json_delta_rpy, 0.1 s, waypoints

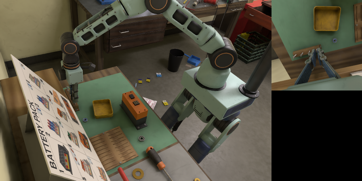R 591 -255 68, 1 -1 -100, 1 100 -1, 8. Base. Camera 790 469 795, -44 -60 -67, -85 51 11

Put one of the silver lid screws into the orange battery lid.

{"arm": {"position": {"x": -1.8, "y": 0.6, "z": 21.0}, "rotation": {"roll": 0.2, "pitch": 0.5, "yaw": -0.1}, "grip": 0.00}, "base": {"forward": -0.1, "left": 0.1, "turn_left": 0.0}}
